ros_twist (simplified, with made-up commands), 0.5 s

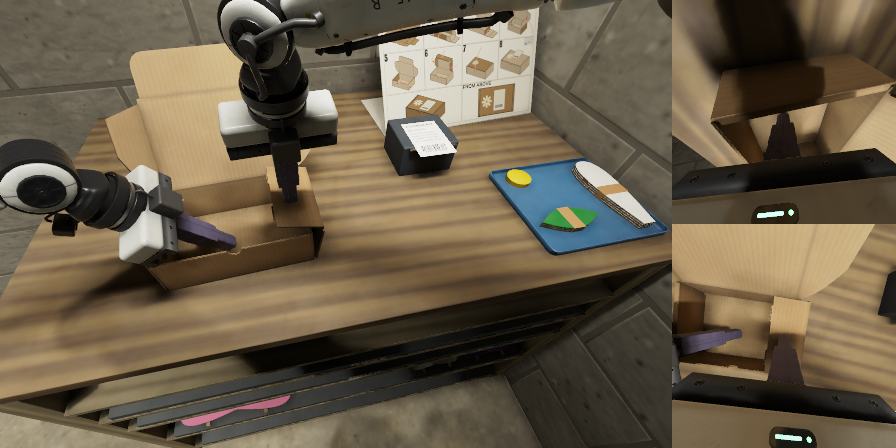R 497 51 927, 21 4 -98, 20 -98 0, 0. L 471 169 839, 28 -46 -84, 95 28 17, 0. Base. Head -3 50. Camera 144 -4 1264, 64 -3 -76, -5 -100 0

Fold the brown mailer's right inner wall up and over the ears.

right_twist: {linear: {x: -0.018, y: 0.027, z: -0.118}, angular: {x: -0.16, y: -0.06, z: -0.01}}
right_gripper: {position: 0.000}
left_twist: {linear: {x: 0.000, y: 0.000, z: 0.000}, angular: {x: 0.00, y: 0.00, z: 0.00}}
left_gripper: {position: 0.000}
cmd_vel: {linear: {x: 0.000, y: 0.000}, angular: {z: 0.000}}
head: {pan: 0.00, tilt: 0.00}
